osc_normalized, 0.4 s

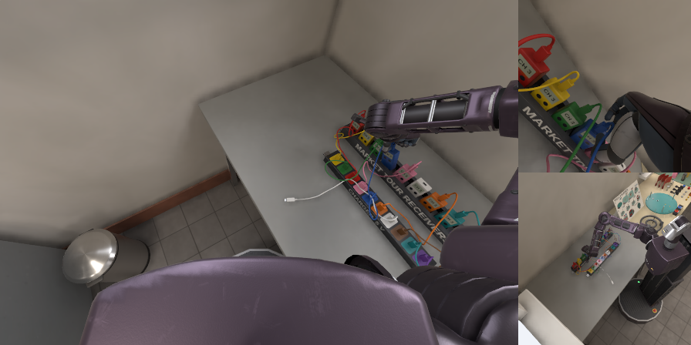R 459 -401 923, -16 -27 -95, 51 -85 16, 14, tips 14 21 90, 14 58 91, 6 37 62, -8 34 56, -18 33 50. Base. Head 0 63. Camera 114 -3 1436, 45 0 -89, 0 -100 0

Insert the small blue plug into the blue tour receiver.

[0.006, -0.004, -0.011, 0.000, 0.000, 0.000, 0.84, 0.002, 0.032, -0.002, 0.006, -0.030, 0.000, 0.000, 0.000, 0.000, 0.000, 0.000, 0.000, 0.000, 0.000, 0.000, 0.000, 0.000, 0.000, 0.000, 0.000]
